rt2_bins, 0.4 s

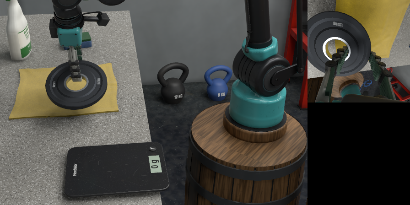R 512 411 124, 23 -27 -93, 63 -69 35, 53. Camera -342 1142 684, 54 -66 -52, -78 -63 -1

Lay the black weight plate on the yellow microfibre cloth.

0 193 92 122 128 128 128 158
